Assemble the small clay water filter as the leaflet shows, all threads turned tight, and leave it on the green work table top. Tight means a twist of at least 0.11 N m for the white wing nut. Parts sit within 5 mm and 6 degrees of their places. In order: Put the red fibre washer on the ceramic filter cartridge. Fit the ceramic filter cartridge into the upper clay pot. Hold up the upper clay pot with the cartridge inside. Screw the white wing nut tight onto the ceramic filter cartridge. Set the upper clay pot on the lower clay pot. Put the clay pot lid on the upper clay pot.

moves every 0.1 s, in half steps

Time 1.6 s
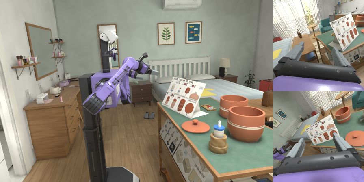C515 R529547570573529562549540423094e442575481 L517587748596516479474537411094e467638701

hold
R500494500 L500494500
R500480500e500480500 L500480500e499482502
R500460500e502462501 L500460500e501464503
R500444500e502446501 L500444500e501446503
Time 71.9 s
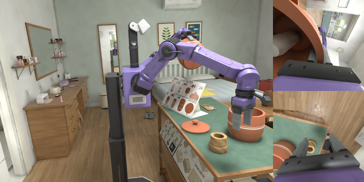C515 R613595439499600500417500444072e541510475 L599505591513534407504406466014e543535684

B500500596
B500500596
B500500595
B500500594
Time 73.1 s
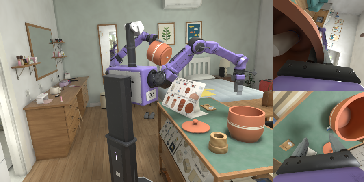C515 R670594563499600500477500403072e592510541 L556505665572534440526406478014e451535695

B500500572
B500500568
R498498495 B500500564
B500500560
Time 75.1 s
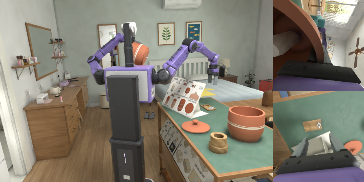C515 R659594638500600500517500402072e596510590 L514505686591534474532406490014e402535670

hold
R500498496 L496492494
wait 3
R498514495
R498534495
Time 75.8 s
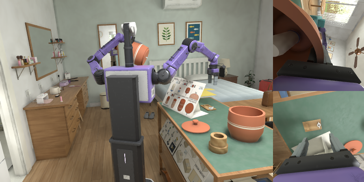C515 R659595638500600499517499401072e596510590 L513505686591534474532406490014e402535670

R496564494
R496584494
R496592494
R497592492
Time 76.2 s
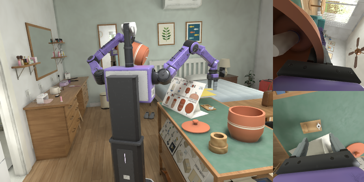C515 R658607637499600499517499401072e598513592 L513505686591534474532406490014e402535670

R496588494
R496586494
R494592493
R494596493501502498500
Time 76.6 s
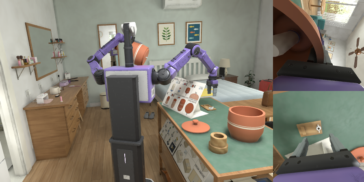C515 R658620637499600499517499402072e602518594 L513505686591534474532406490014e402535670

R496588494
R496572494
R498546495
hold
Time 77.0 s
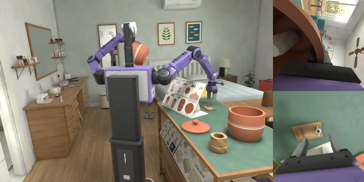C515 R658631637500600499516499401072e605524596 L514505686591534474532406490014e402535670

hold
hold
hold
hold
R502514496502500501476
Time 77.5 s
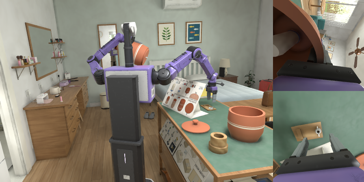C515 R657632637500600499516499401072e605524597 L513505686591534474532406490014e402535670

R502530496
R503552497502498501500
R503566497e516544518
R503568499
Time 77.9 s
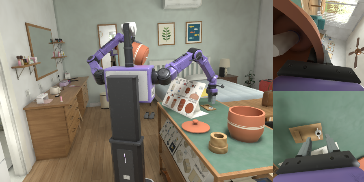C515 R658638637500600500517500401048e607528597 L513505686591534474532406490014e402535670

R501564498
R499552497
R497542497
R498528495
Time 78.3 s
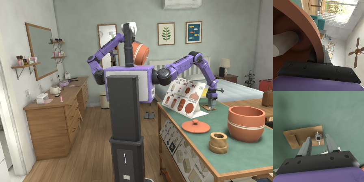C515 R658647637499600500517500402048e609534600 L514505686591534474532406490014e402535670

hold
hold
hold
hold
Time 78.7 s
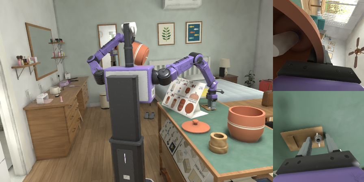C515 R658649637500600500517500402048e609536600 L514505686591534474532406490014e402535670

R499498497
R499498497500500500460
R499498497500500500460
R499498497500500500460
R499498497500500500480
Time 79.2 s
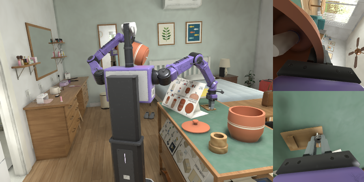C515 R658649637500600500517500402020e609536600 L514505686591534474532406490014e402535670

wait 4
R499496497
R499482497
R499464497
R498442499502500501500
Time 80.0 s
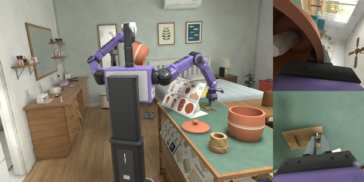C515 R658647637500600500517500402020e609535600 L514505686591534474532406490014e402535670

R496424505504500506500
R489408519510498513500
R483398534515498524500
R475392550523496532500
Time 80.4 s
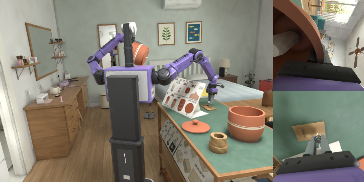C515 R656634640493600505518506402020e608529596 L513505686591534474532406490014e402535670

R469392560526496540500
R463392564529496543500
R454390569530496546500
R442386571530494546500
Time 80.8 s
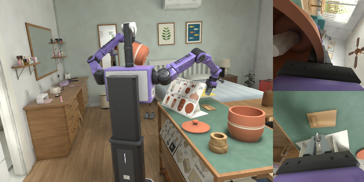C515 R651618650472594518516523404020e610529590 L514505686591534474532406490014e402535670

R432382570530494546500e507504485
R421380570531492544500
R413376568531492544500
R405376565529492543500
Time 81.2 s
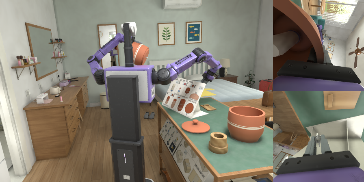C515 R640601661452583530513540409020e611529587 L514505686591534474532406490014e402535670

R401378561527492543500
R395380558527492543500
R390384554527490543500
R386384550526490540500
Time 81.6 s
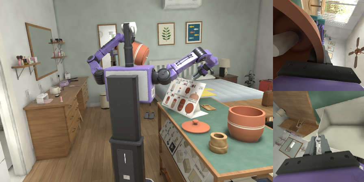C515 R625584670435566537507554416020e611528585 L514505686591534474532406490014e402535670

R383386546526490540500
R378388542524490539500e496488485
R375392541524490539500e495490487
R372394537525490537500e497490488
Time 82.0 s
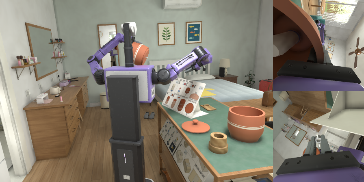C515 R608568677422548540499564423020e610526582 L514505686591534474532406490014e402535670

R369398534525490537500e499494488
R367402528525490537500e500496489
R367406524525488537500e499498493
R369414518523488537500e500500496
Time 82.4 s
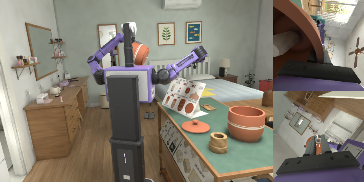C515 R588554682413528540491572431020e610525581 L514505686591534474532406490014e402535670

R373422514522490534500e501502498
R389436509519492530500e502502501
R402448504516492527500
R403454501516492527500
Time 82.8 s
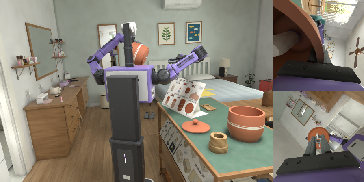C515 R572545684408510538483577438020e610525581 L513505686591533474532406490014e402535670

R394458497516490527500
R376458493518490532500
R363460487521488536500
R361466484523488537500e502514529
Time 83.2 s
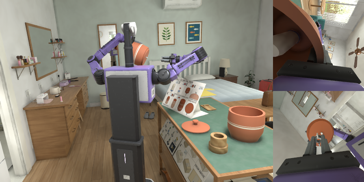C515 R554539684406492532474579444020e610526582 L514505686591534474532406490014e402535670

R367474478522488534500
R389482479517490530500
R414488481514492524500
R447492485
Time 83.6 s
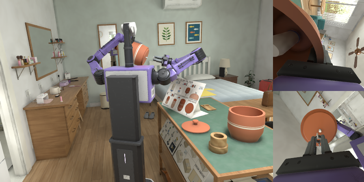C515 R538536681407475526465579450020e610528587 L513505686591533474532406490014e402535670

R472496490
hold
hold
hold
hold
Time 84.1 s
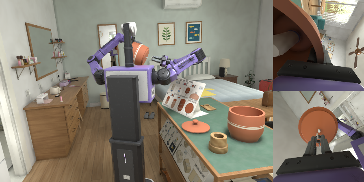C515 R536536681407473525464579450020e610529589 L513505686591534474532406490014e402535670

R481498503503500499500
R467500510
R454498515504500500500
R451498516504502500500
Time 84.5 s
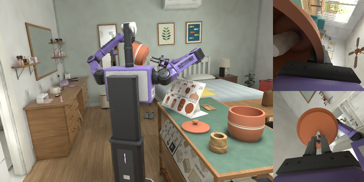C515 R532536683407473524464580451020e609528591 L514505686591534474532406490014e402535670

R456494511
R464494508
R470490504
R473490501
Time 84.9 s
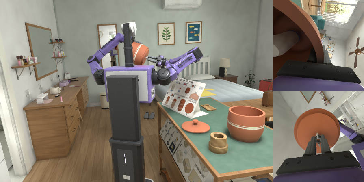C515 R526535685407473525464580453020e607527595 L513505686591534474532406490014e402535670

R475490502
R476492500
R482494501
R488496497
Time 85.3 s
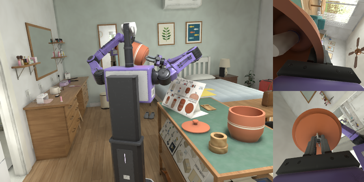C515 R523535685407473525464580453020e606526597 L513505686590534474532406490014e402535670

hold
hold
hold
R498496495463488510500e493488501
R495496496423476520500
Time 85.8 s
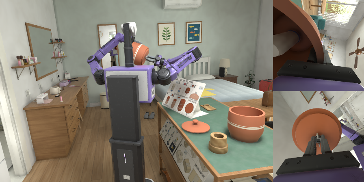C515 R523535685407473525463579451020e606526597 L513505686590534474533406490014e402535670

R495496496388466529500
R496496494372462533500
R496496494366460535500e491488500
R496496494364460536500
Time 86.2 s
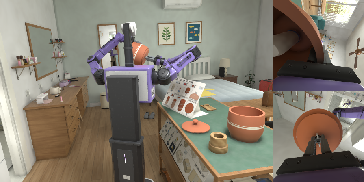C515 R523535685407473525467531411020e605525597 L513505686590534474533406490014e402535670

R496496494363460537500
R496496494363460537500e492488503
R496496494363458537500
R496496494363458537500
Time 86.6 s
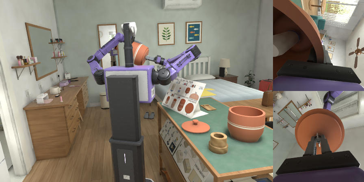C515 R523535685407473525487461409020e604523597 L513505686590534474533406490014e402535670

R496496494363458537500
R496496494363458537500e493490501
R496496494364460536500
R496496494364460536500
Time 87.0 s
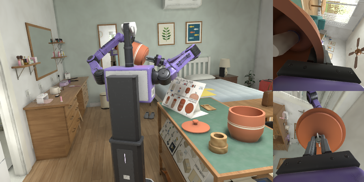C515 R523535685407473525514411456020e603522597 L513505686590534474533406490014e402535670

R496494494363460537500
R495496496363460537500e493492501
R497496497363458537500
R497496497363458537500
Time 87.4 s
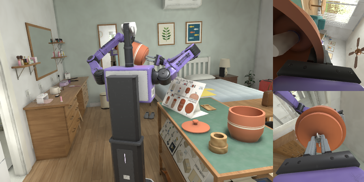C515 R523534685407473525533409526020e603521597 L513505686590534474533406490014e402535670

R497496497363460537500e491492505
R497496497363460537500
R498496495363460537500
R498496495363460537500
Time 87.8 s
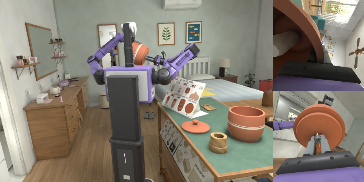C515 R523534685407473525535456583020e602520598 L513505686590534474533406490014e402535670

R500496496363460537500e496494500
R502498495363460537500
R505498494364460536500
R505500494364460536500
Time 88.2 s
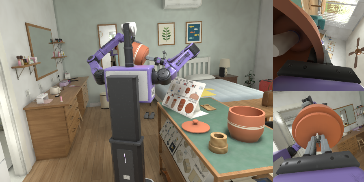C515 R523534685407473525518526595020e602520597 L513505686591534474532406490014e402535670

R508500492364460536500e499498497
R508502492371462534500e499498497
R507500494403472527500e499496497
R504500495
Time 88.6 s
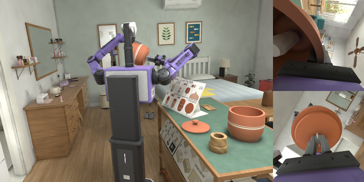C515 R524535685407473525492580559020e602520597 L514505686591533474531406490014e402535670

R502500495473492507500
hold
hold
hold
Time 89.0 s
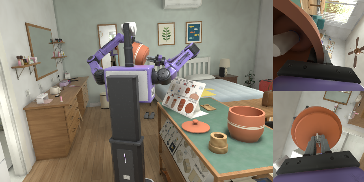C515 R524535685407473525487587548020e602520597 L514505686591533474531405490014e402535670

hold
R498498495501500498535
R495498496508502497500
R491496496542512488500
